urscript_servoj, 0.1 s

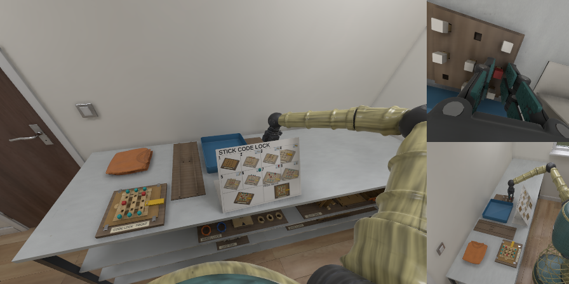R joints 127 62 33 95 -75 -66 -64, 722 -547 896, 0 0 -100, -100 8 0, 22. Torso joints 637. Base. Camera 134 -25 1501, 77 -21 -60, -27 -96 0
servoj([2.2118, 1.0896, 0.5751, 1.6595, -1.3036, -1.1487, -1.1187])
rq_move(204)
set_torso([0.637])
set_base([0.000, 0.000, 0.0000])

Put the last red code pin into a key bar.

servoj([2.2123, 1.0888, 0.5752, 1.6599, -1.3037, -1.1492, -1.1182])
rq_move(254)
